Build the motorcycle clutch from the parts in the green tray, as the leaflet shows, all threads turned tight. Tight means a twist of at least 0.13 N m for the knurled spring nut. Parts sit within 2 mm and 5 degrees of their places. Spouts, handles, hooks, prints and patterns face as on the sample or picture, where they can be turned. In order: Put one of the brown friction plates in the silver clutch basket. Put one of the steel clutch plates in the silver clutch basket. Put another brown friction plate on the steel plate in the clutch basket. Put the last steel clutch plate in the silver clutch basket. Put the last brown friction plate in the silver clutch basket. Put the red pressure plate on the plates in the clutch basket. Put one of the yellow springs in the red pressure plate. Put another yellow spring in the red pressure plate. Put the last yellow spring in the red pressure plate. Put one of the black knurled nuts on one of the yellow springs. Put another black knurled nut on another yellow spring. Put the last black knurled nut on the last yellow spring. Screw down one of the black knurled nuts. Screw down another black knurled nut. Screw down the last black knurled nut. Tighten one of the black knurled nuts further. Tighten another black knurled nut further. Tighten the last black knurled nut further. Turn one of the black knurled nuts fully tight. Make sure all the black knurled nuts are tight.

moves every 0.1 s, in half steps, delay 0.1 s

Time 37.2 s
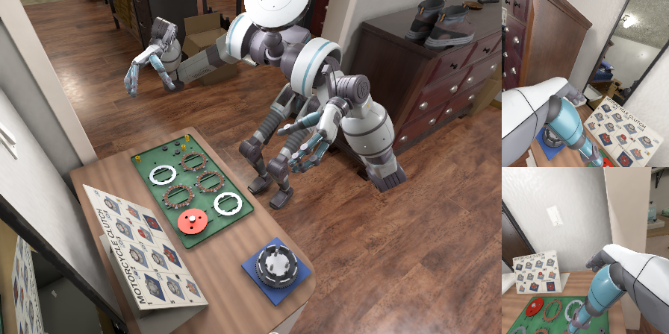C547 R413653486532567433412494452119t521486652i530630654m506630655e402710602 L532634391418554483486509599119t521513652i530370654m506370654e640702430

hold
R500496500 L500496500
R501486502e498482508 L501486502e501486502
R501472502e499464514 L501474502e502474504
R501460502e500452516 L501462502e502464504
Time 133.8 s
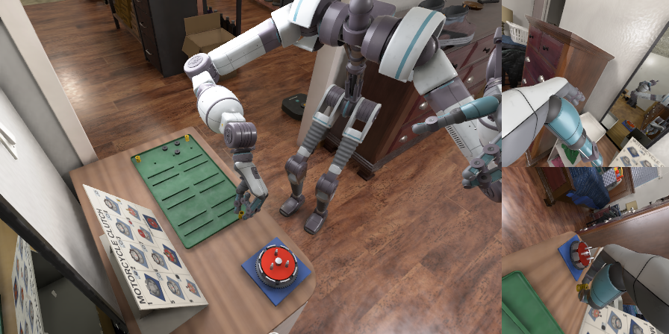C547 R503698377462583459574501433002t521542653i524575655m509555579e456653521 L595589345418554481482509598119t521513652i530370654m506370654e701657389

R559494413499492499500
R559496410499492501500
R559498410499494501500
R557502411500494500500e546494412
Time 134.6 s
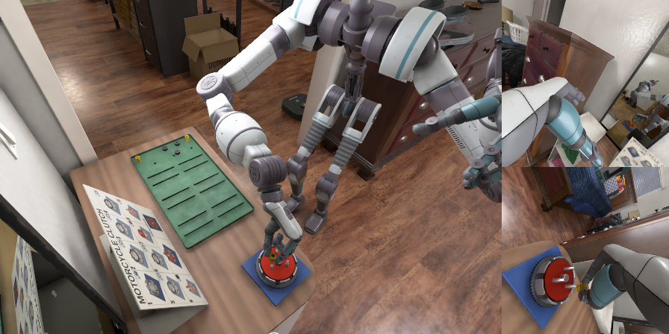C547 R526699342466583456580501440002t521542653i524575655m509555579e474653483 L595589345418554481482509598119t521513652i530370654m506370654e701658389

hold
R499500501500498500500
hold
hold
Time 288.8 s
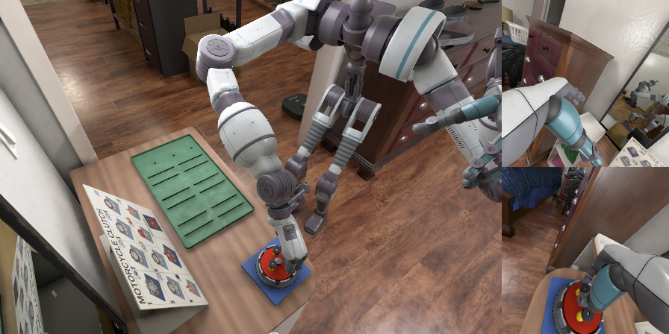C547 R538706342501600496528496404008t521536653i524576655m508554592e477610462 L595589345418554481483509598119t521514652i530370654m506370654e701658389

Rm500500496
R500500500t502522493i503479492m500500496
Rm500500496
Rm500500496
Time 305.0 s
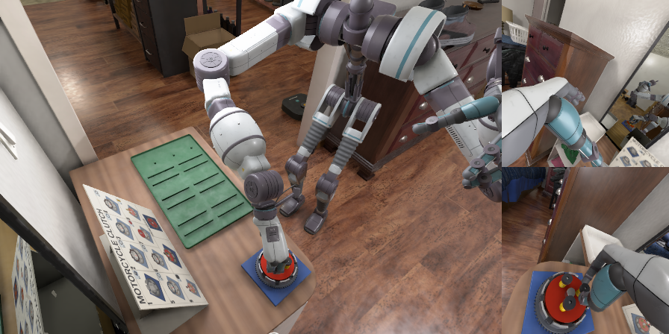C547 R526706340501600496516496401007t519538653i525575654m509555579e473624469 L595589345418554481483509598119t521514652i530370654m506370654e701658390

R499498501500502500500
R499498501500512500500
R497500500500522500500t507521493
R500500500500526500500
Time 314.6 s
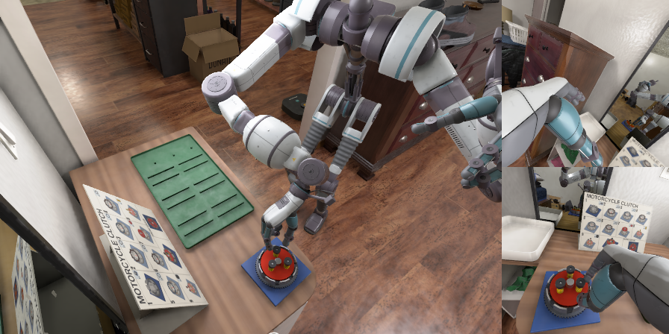C547 R531705357507594466404496471014t522534653i523584655m509554593e480645470 L594589345418554481483509598119t521514652i530370654m506370654e700658389

R473500473i500499500e500490494
R507502466e520496475
R511500459i500501500e527498471
R501500460e522496476
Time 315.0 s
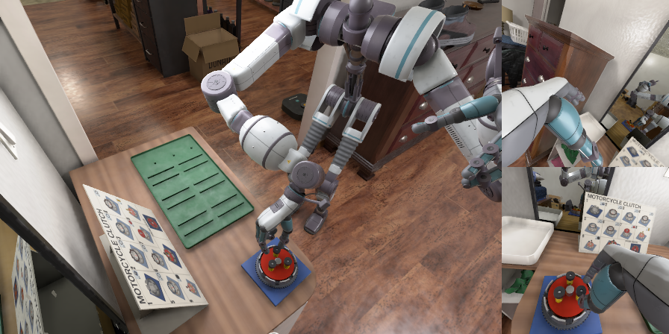C547 R527705352507594466404497471017t518530654i523581655m509554593e479644470 L595589345418554481483509598119t521514652i530370654m506370654e701658389

R504500484t505506499
R512502511500498500500t503507499
R509504522500486500500t502506499
R501504520499474501500t500504499
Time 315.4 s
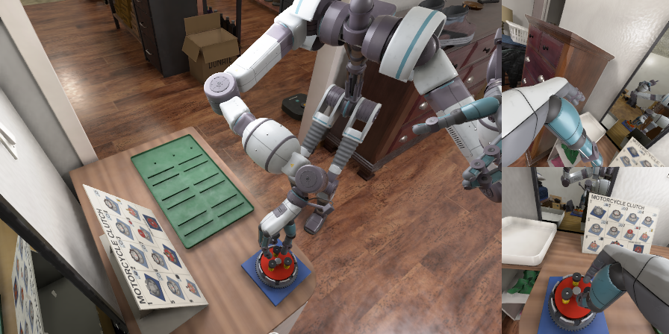C547 R529706351508594467406496467012t523535653i523582655m509554593e481644469 L595589345418554481483509598119t521514652i530370654m506370654e700658390

R496502513500466500500t499502499e460484534
R496500504499464499500e463480531
R496500499499466499500t498500500
R497500497500466500500
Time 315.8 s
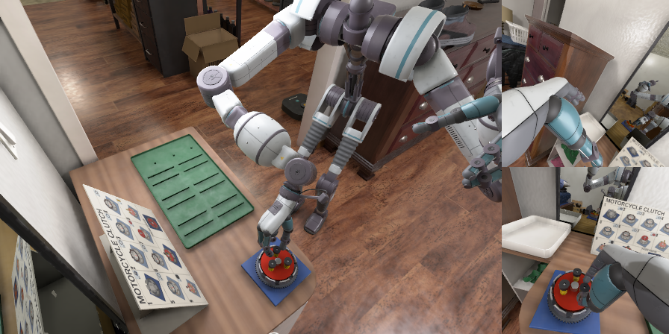C547 R529706352514594469415496448011t523536653i523582655m509554593e475641474 L595589345418554481483509598119t521514652i530370654m506370654e700658390

R499500499501466499500t499499500
R497498500500466497500t499499500e473480524
R497498500499464499500
R496498499499468499500
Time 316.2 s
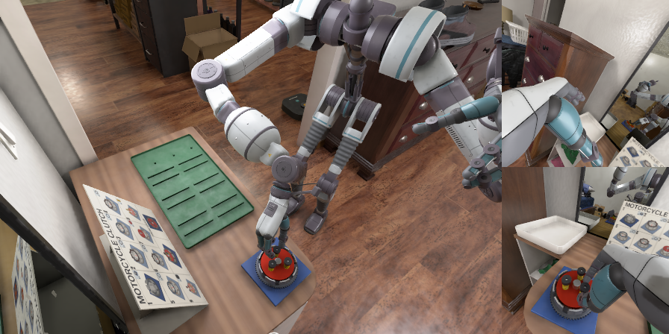C547 R529706352522594474430496429012t522535653i523582655m509554593e470638478 L595589345418554481483509598119t521514652i530370654m506370654e700658389

R497500497499480499500
hold
R501500501
hold
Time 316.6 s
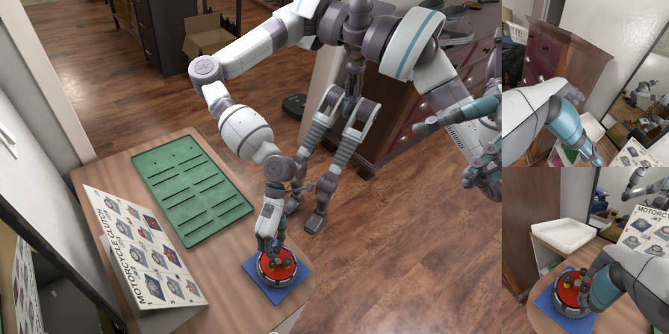C547 R529706352525594476439496421013t521535653i523582655m509554593e467636481 L595589345418554481483509598119t521514652i530370654m506370654e701658389

Rt500501500i500498500
Rt500504500i500495500
hold
Ri501495500
Ri501495499
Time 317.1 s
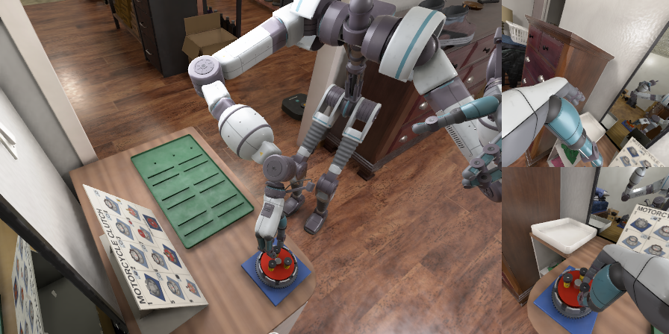C547 R529706352525594476439496421009t521537653i523579655m509554593e467636481 L595589345418554481483509598119t521514652i530370654m506370654e701658389

Rt501511497i502487496m500500497
R500500500t502520494i503480493m500499496
Rt502522493i503479492
Rt503522493i504478492m500500496
Rm500500496
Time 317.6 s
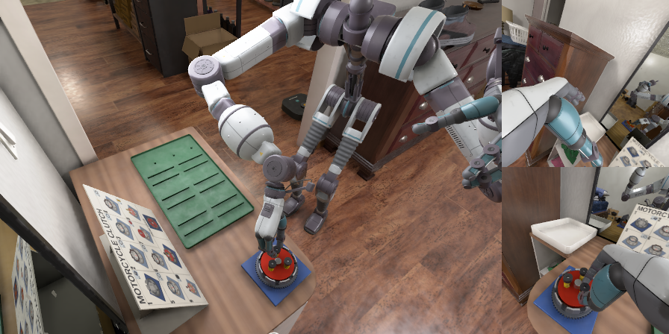C547 R529706352525594476439496421006t521538653i524576655m509553589e467636481 L595589345418554481483509598119t521514652i530370654m506370654e701658389

Rm500500496
Rm500500496
hold
R500500500500504500500m500500496
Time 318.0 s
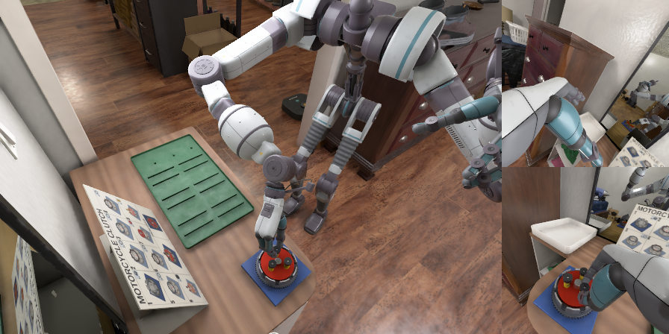C547 R529706352525594476439496421006t521539653i524576655m509554584e467636481 L595589345418554481483509598119t521514652i530370654m506370654e701658389

R501500501500518500500e511504488
R501500501500532500500m500501497
R504500501501540501500
R503500503501542501500e530520470
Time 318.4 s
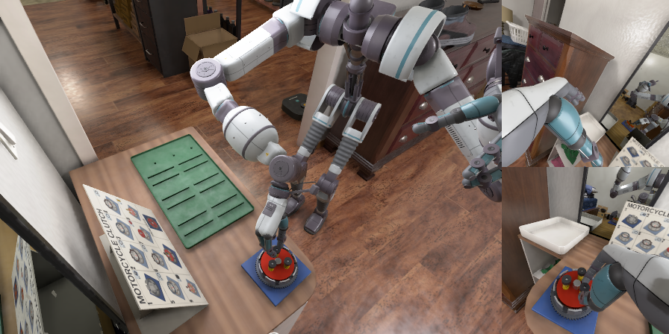C547 R529706352522594472427496431006t520539652i525576655m509554580e469638480 L595589345418554481483509598119t521514652i530370654m506370654e701658390

R501500501500542500500t506521493m500501498
R503500503499536501500
R500500503500522503500t508518495i502482494m500501499
Rt507515496i501484495
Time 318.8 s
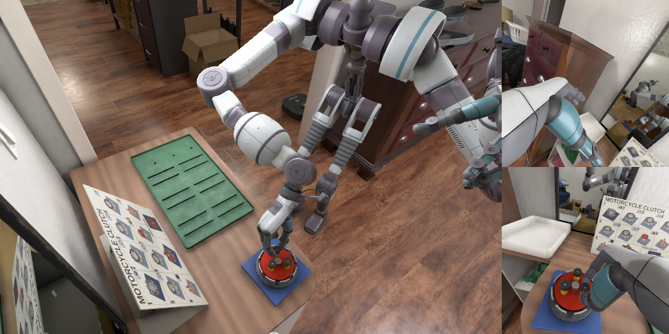C547 R530706352513594467412496453006t519539652i525577655m509555578e475642474 L595589345418554481483509598119t521514652i530370654m506370654e701658389

Rt507517495i501482494
Rt506519494i502480493
R501500499500504500500t506521493i504479492
R503500500500518500500e515502484
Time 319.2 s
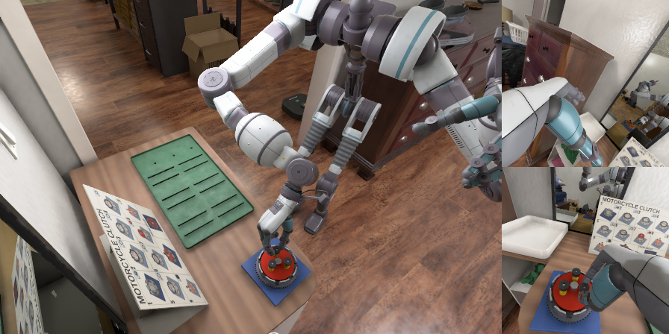C547 R529706353512594468411496455007t520539652i524576655m509556578e476643473 L595589345418554481483509598119t521514652i530370654m506370654e700658390

R503500500500530500500
R504498498500536500500i502479493
R503498500501538501500
R504500501501538501500e542512466
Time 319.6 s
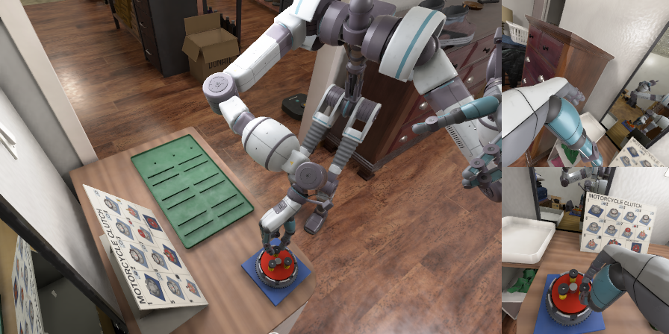C547 R529706353506594466403497474006t518539652i524576655m509556579e481645469 L595589345418554481483509598119t521514652i530370654m506370654e701658389

R504500501501536501500t510521494
R504500498500522500500
hold
hold
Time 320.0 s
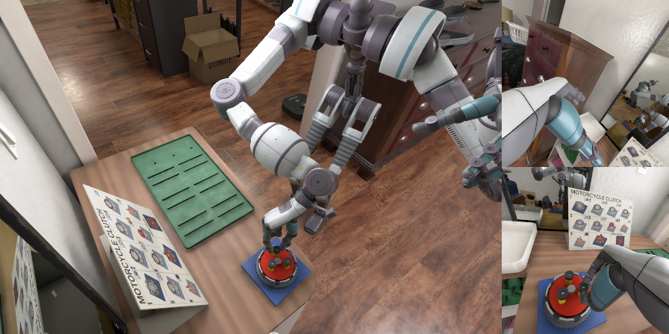C547 R530706353499594466400497494006t518540652i524576655m509556579e488648464 L595589345418554481483509598119t521514652i530370654m506370654e700658390

R501500496500504500500t511520494
R501500496500514500500
R504500496500526500500
R505500494499530501500
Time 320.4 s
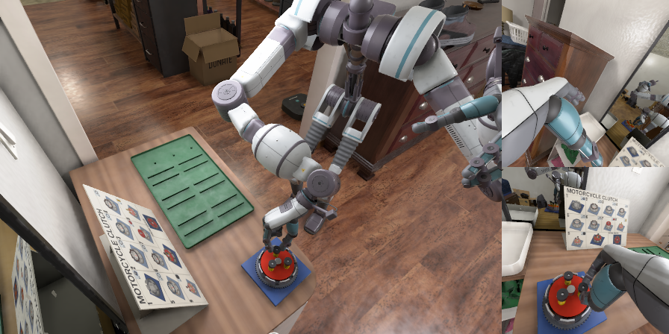C547 R530706354497594466400497500006t518540652i524576655m509556579e489649463 L595589345418554481483509598119t521514652i530370654m506370654e701658390

R504500493499532501500e540508471
R505500494500532500500t513521494e540504471
R503500494500528500500
R501500493500518500500
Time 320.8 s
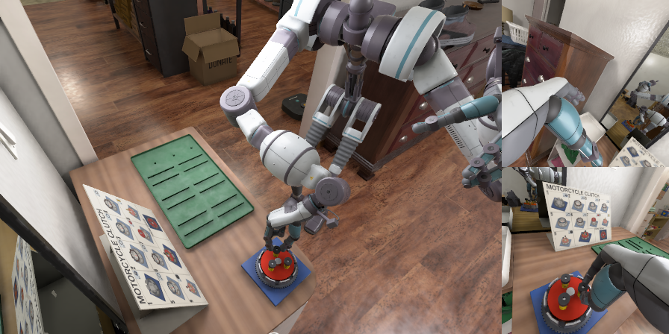C547 R530706354489594467403497522004t518541652i524576655m509556579e497651458 L595589345418554481483509598119t521514652i530370654m506370654e701658389

hold
hold
Rt498508497i502491496
R500500500t498511497i502488496
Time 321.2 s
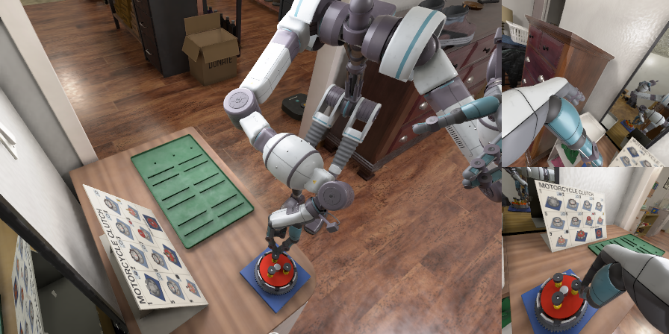C547 R530706353488594468404497527000t526550650i525565652m509556579e500652457 L595589345418554481483509598119t521514652i530370654m506370654e701658389

Rt498511496
Ri502487495
Rt500513496i503486495
hold
Rt499507498i501492497m500500502
Rt498494501i498505500m500500507
Rt498484502i498516502m499499513
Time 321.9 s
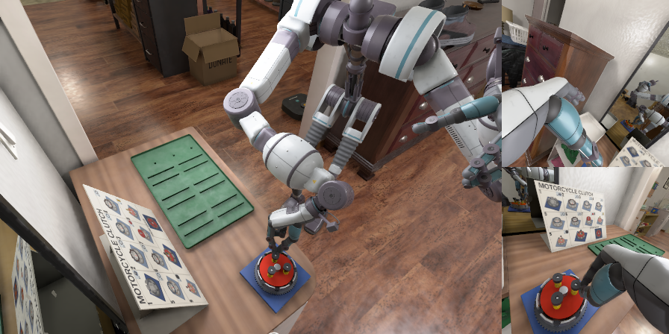C547 R530706353488594468404497528000t524550651i526565653m509556579e500652457 L595589345418554481483509598119t521514652i530370654m506370654e700658390

Rt498484502i498517502
Ri498513502
hold
Rm500500502
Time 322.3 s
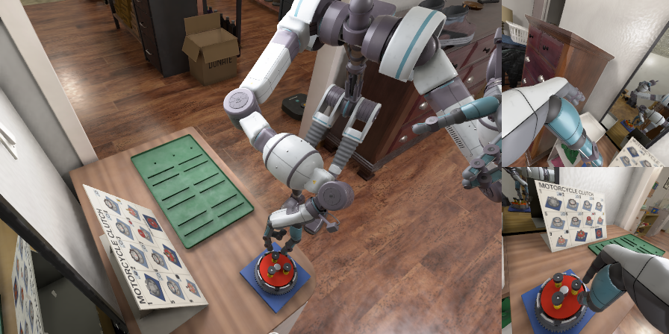C547 R530706353488594468404497527013t521535653i523582655m508555592e500652457 L595589345418554481483509598119t521514652i530370654m506370654e701658389

hold
R499500499
hold
hold
hold
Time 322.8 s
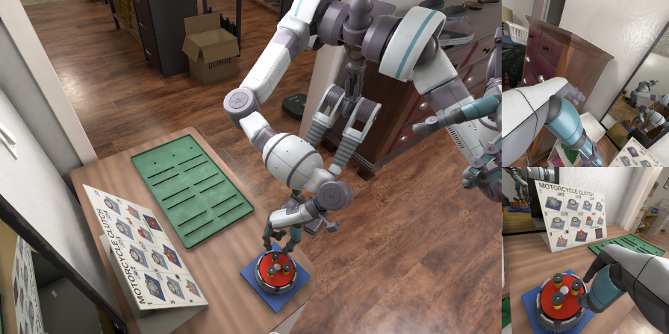C547 R530706353488594468404497527015t521533653i523583655m508555593e500652457 L595589345418554481483509598119t521514652i530370654m506370654e701658389

R500492500
R500482500
R500468497
R500462494
R501470487e499472486
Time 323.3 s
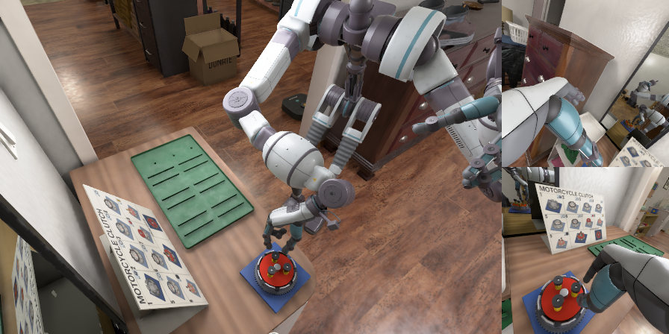C547 R530702353488594468404497527015t521533653i523583655m508555593e499650456 L595589345418554481483509598119t521514652i530370654m506370654e701658389

R501486484t500501500e502470483
R499494486
hold
hold
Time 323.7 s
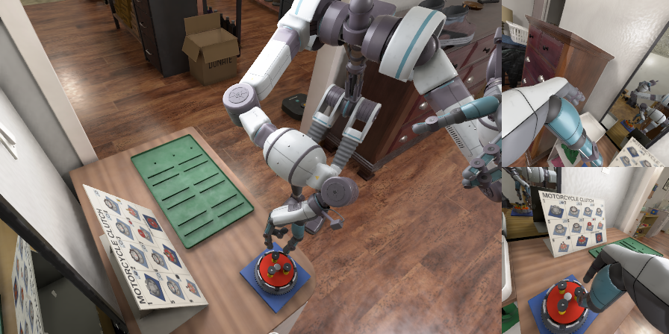C547 R530698350487594468404497528014t521534653i523583655m508555593e500645454 L595589345418554481483509598119t521514652i530370654m506370654e701658389

hold
Rt500498500i500503500
Rt500489502i500515502m500501510
Rt499472502i503530502m499511537
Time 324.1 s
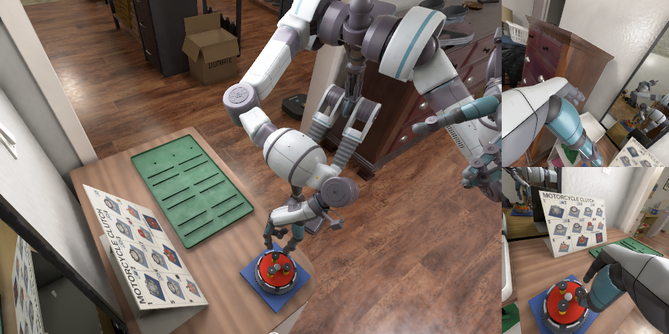C547 R530698350488594468404497527014t521534653i523583655m508555593e500645454 L595589345418554481483509598119t521514652i530370654m506370654e701658389

Rt500460500i506537500m498545557
Rt501466498i510532497m500570549
Rt501476496i508519496m502564525
hold
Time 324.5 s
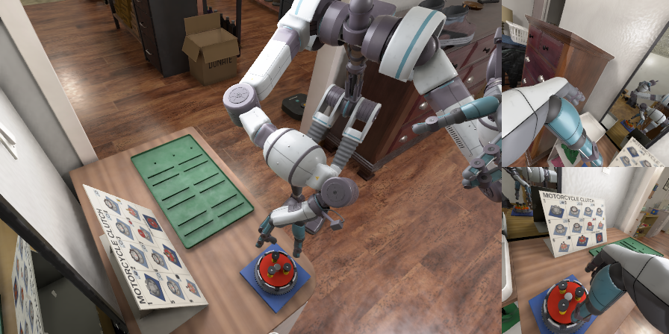C547 R530698350488594468404497527089t521497655i529621656m507592650e500645453 L595589345418554481483509598119t521514652i530370654m506370654e701658389

Ri502503499m502514499
hold
Rt500505501i500497501m500499500
R500500500500496500500t500509501i500493501m500494500
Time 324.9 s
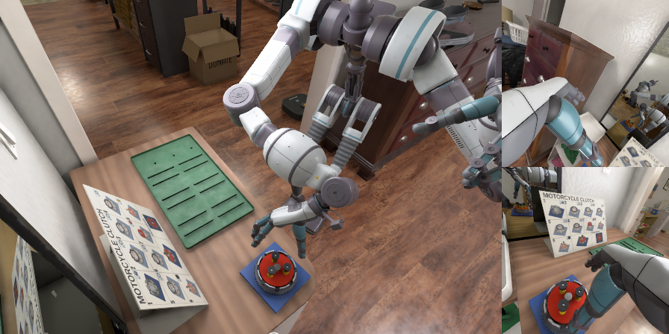C547 R530698350488594468404497527119t522486652i534630654m509630654e500645454 L595589345418554481483509598119t521514652i530370654m506370654e701658389

R499500499500494500500t500512501i500490501m500491500
R497500500500492500500t500511500i500489500m500489500
R497500500500490500500t499511500i500490500m500489500
R499500499500490500500t499511500i500490500m500489500
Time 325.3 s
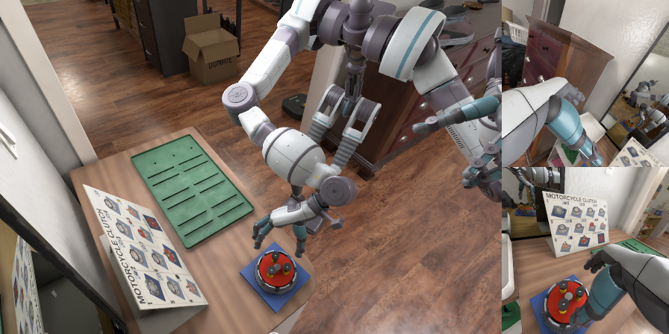C547 R530698350489594468403497524101t522498653i533619655m509621654e499645454 L595589345418554481483509598119t521514652i530370654m506370654e701658389

R497500497500492500500t500511500i500489500m500489500
R497500497500492500500t500512500i500489500m500489500
R499500499500492500500t500512500i500489500m500489500
R499502499500490500500t500511500i500490500m500489500
